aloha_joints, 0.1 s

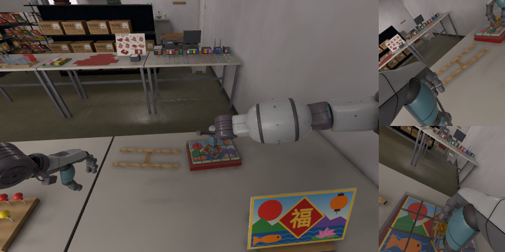R joints 107 61 -111 113 38 -64 95, 693 -328 74, -1 3 -100, 91 -41 -2, 39, tips 21 29 153, 30 89 154, 6 89 154. L joints 69 63 -56 121 56 -60 26, 640 230 155, 0 0 -100, -87 48 0, 52, tips 21 -22 153, 30 -94 155, 6 -95 155. Torso joints 484. Base. Camera 194 -28 679, 73 -25 -63, -33 -94 0
[1.197, 1.108, -0.970, 2.111, 0.982, -1.048, 0.447, 0.44, 0.021, -0.022, 0.153, 0.030, -0.094, 0.155, 0.006, -0.095, 0.155, 1.869, 1.072, -1.932, 1.964, 0.662, -1.118, 1.665, 0.33, 0.021, 0.029, 0.153, 0.030, 0.089, 0.154, 0.006, 0.089, 0.154, 0.484, 0.000, 0.000, 0.000]

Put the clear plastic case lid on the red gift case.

[1.197, 1.108, -0.970, 2.110, 0.982, -1.048, 0.447, 0.45, 0.021, -0.022, 0.153, 0.030, -0.095, 0.155, 0.006, -0.095, 0.155, 1.868, 1.072, -1.932, 1.963, 0.663, -1.117, 1.664, 0.39, 0.021, 0.027, 0.153, 0.029, 0.097, 0.154, 0.006, 0.092, 0.154, 0.484, 0.000, 0.000, 0.000]
